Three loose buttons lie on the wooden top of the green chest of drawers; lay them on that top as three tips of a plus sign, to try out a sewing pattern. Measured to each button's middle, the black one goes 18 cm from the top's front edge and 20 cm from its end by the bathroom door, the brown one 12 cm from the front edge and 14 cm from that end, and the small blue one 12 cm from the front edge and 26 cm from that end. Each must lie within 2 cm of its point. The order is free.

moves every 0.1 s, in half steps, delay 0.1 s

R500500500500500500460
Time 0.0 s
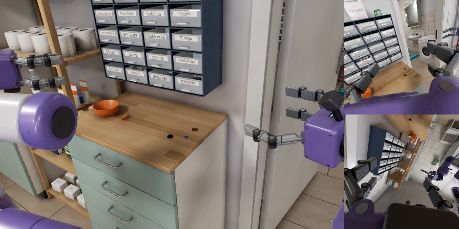C527 R550567377443508582419513443128e540620286 L424543426590507543543503410128e314601416

R495502510501500496460
R485506528502498487460
R475512548504494478500
R466518565504492472500
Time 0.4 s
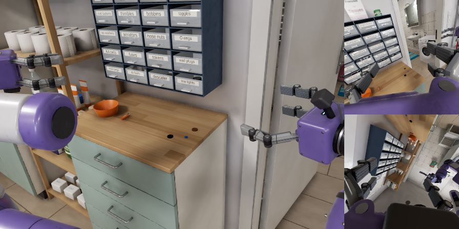C527 R548568381443511581421519442128e540619287 L424543426590507543543503410128e314601416

R460524573505492467500
R457528576505492467460
R457532578505492467460
R458536580506490467460
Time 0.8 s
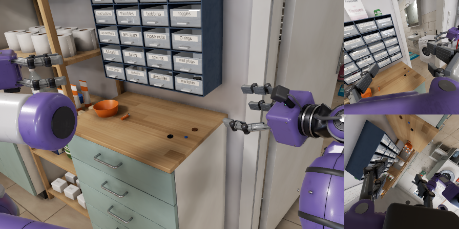C527 R539573397441523578432539437073e542617297 L424543426590508544543503410128e314601416

R456538581506488467464e494500562
R454540581506488467500e491500566
R454542581505488469500
R455546579505486469500
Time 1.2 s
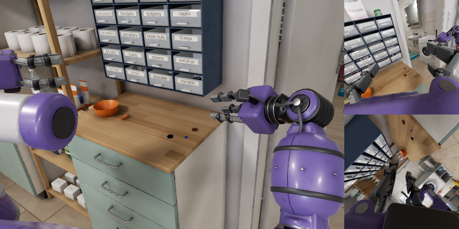C527 R529581415441534573451557434028e540617310 L424543426590508544543503410128e314601416

R457548576507486469500
R457550576507484469500
R456552574505484469500
R455552572505484469500
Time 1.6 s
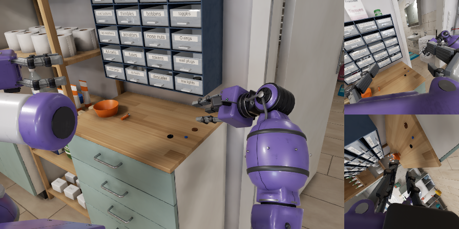C527 R519592432442545568474569432028e537615324 L424543426590508544543503410128e314601416

R457552570507482469500
R460554567506482471500
R461556564506482471500
R462556560506480471500
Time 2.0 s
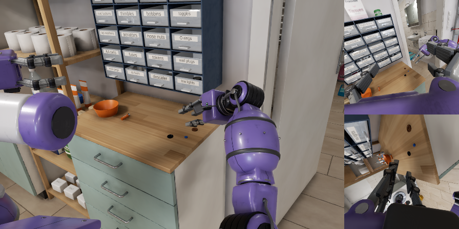C527 R510604447444555562500574433028e532614336 L424543426590508544543503410128e314601416

R463554557506480473500
R464554553506480473500e467496550
R467556548504478472500e465496549
R469554543504478474500
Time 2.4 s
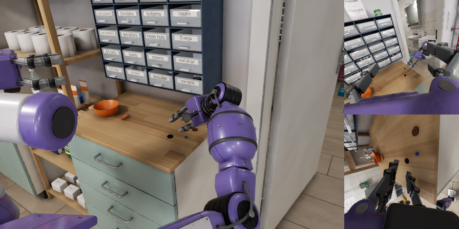C527 R502616459447564555526574439028e526612348 L424543426590508544543503410128e314601416

R474550537505480475500
R479542527504482478500
R485532519503486482500
R491518511503490489500
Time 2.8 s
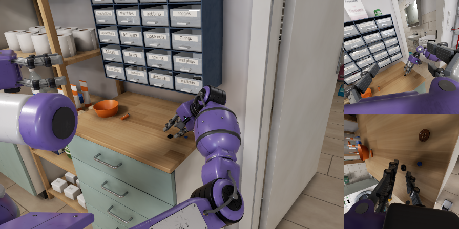C527 R497626466451572549548570446028e520610357 L424543426590508543543503410128e314601416

R495512504
hold
R500500500500500500500
hold
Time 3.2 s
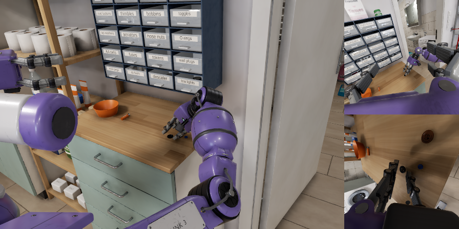C527 R496628467452573548552568449028e518610358 L424543426590507543543503410128e314601416

hold
R499504503
R497510505
R494512508
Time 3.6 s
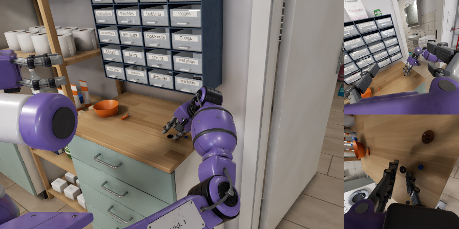C527 R496628468452573548552568449028e518610358 L424543426590507543543503410128e314601416

R490506509
R484504515
R479504519
R472504525
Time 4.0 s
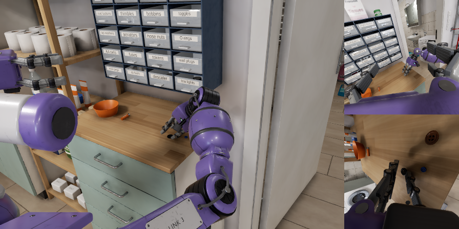C527 R493629470452573548552568449028e516609360 L424543426590507543543503410128e314601416

R466502533
R460502540
R459500542
R462502539
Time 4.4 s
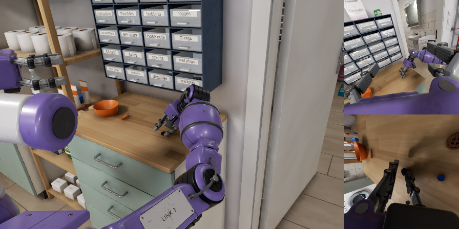C527 R486629477451573548552568449028e511607366 L424543426590507543543503410128e314601416

R466502533
R476502524
R484502515
R490502509
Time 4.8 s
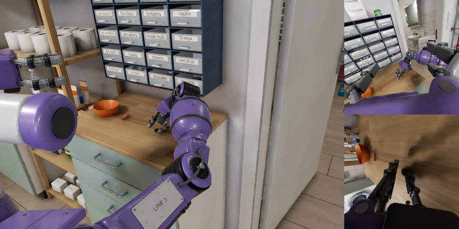C527 R480629484452573548552568448028e504603372 L424543426590507543543503410128e314601416

hold
hold
R502500499
R503492497500502500500
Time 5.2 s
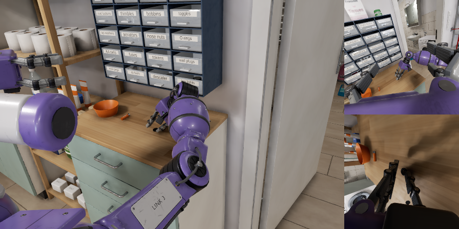C527 R479629484452573548552568449028e503602373 L424543426590507543543503410128e314601416

R508482491501506502500 L503502503500500500460
R520462475501510502500 L519506513500500500460
R531444459503514501540e548516460 L539512526498500501460
R541438443503516501540 L560522538496502499500
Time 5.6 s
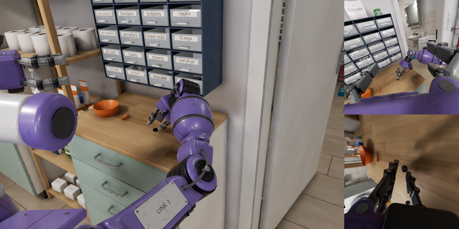C527 R482623481454573551549569446028e507603370 L427544428590508543543503410128e314600416

R548444431501514504540 L572530545493502498500
R552448425501512504540 L579536547489504499460
R552452423501512502540 L581540544487506500460
R551454421501512502540 L580544542485506498460
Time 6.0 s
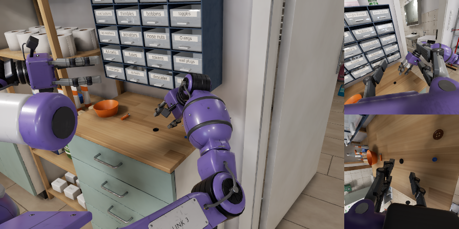C527 R492611466459571558541570442060e520606357 L443551438591510540541497409088e316592418

R552458423501510502540e546504438 L577546539482506497460
R546466431501508502540e535506445 L566544532480504498460
R539474442501506502538 L552538526483504499500e523452514
R535476445501506502500 L546536526483504499460e537510531
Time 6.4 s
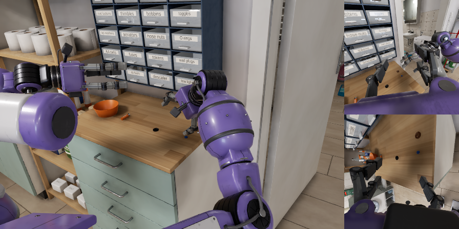C527 R502603450464570562536572440119e530607344 L458560446592514536538484409071e320577421

R541472437501508502500 L554544527479506500465e558556547
R550470426501510502500 L569556527473508502500e577568552
R557468420501510502500 L573562526469508501500e576564543
R558470417500510500500 L570564524467508502500
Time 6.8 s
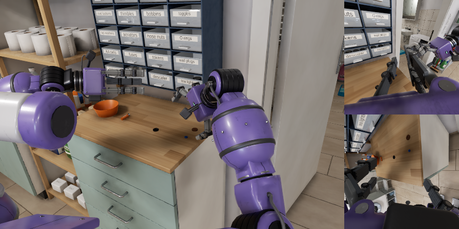C527 R512597435467569565531573439128e537607331 L471571452594520528533469411027e332584430

R553472421500510500500 L563564522466506504500
R548476426501510502500 L561566521466506504500
R542482439501510502500 L556564520466506504500
R531488453500508500500e510500457 L552562520464504507500
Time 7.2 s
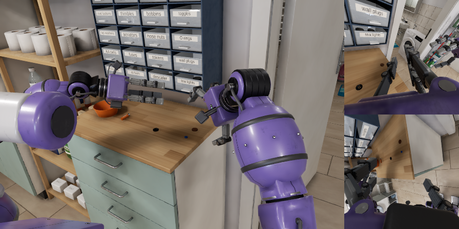C527 R523591418473568568525574437128e543605315 L486585457594528517530448420027e347596436

R517492474500504500500 L548560519465504509500
L545560516465504509500
L541558517468502510500
L538558515468500512500
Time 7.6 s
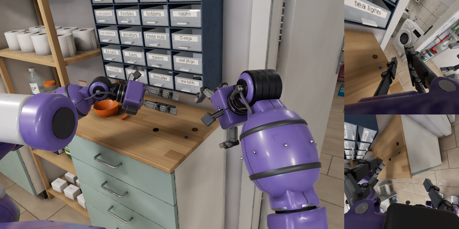C527 R526590413475568569523574437128e544605309 L496599460593537504531430436027e360604439

L536556514466500513500
L532554515466500513500
R500500500 L530556516469498514500
L529554514469498516500
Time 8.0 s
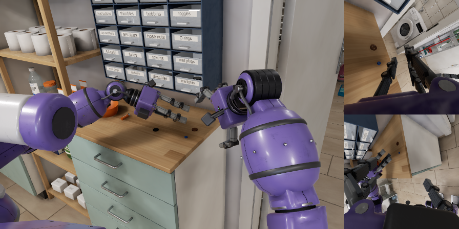C527 R526590414475568569523574436128e544605309 L504611464589546493538419455027e372608439

L527552513470498518500
L523550514470496520500
L519546513474496518500
L516540510478496517500
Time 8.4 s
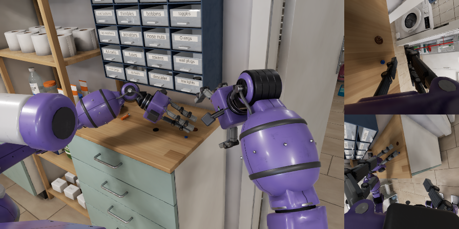C527 R526590414475568569523574436128e544605309 L509622466582554483550417475027e384608439

L511528507485496513500
L506516505492498507500
L503508503497498503500
L501502502
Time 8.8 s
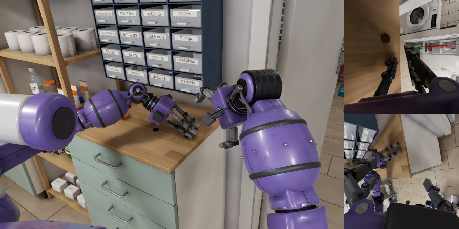C527 R526590414475568569523574437128e544605309 L512628468578559478556419484027e392607438

L500500500500500500500
hold
hold
L497506503
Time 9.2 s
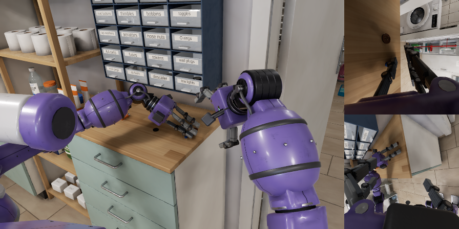C527 R526590414474568569523574437128e544605309 L512628468578559478557419484027e392607438

L493510504
L490508503
L490504503
L489502504502498506500
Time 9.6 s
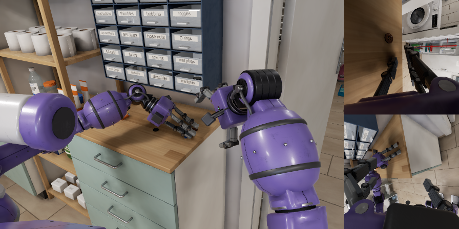C527 R526590414474568569523574437128e544605309 L510629468578559478556419484026e391608438

L487502504504500513500
L482502503505500522500
L478502505506500525500
L473502508508500527500
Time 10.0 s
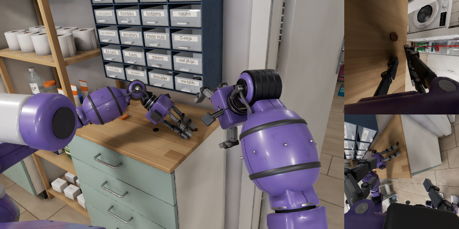C527 R526590414474568569523574437128e544605309 L507630469571568481566427482026e391604439

L466502511508500527500
L452500515503500518500
L438500517
L431500519501500502500
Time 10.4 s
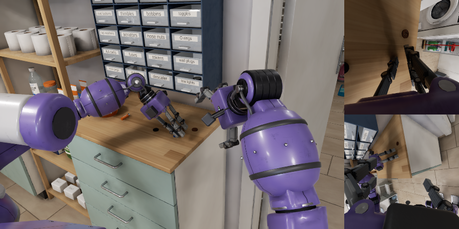C527 R526590413474568569523574437128e544605309 L498630472560579484576438480026e391598441

L433500519
L434500518
L433502519
L433502519
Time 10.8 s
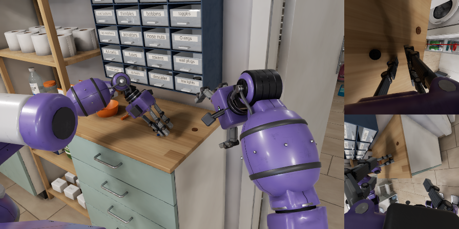C527 R526590413474568569523574437128e544605309 L483630476559579484576439479026e378598442

L433500519
L434500518
L436500518
L446500515
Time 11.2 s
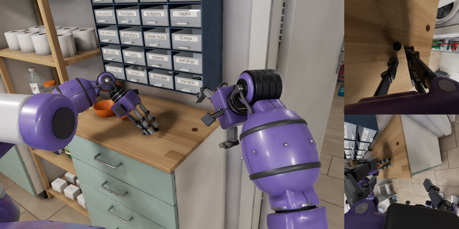C527 R526590414474568569523574437128e544605309 L468630480559579484576438479026e366597441

L457502511
L471502507
L481502506
L490500503
